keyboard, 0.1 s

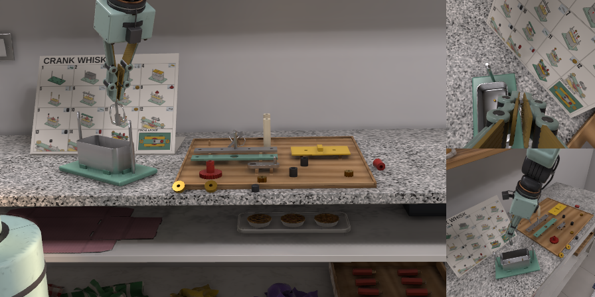R -284 286 1595, -23 91 35, 81 -2 59, 5. Base. Camera 492, -1 27 96, 100 3 0

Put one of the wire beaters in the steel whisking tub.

> a15 f11 s6 e1 x5
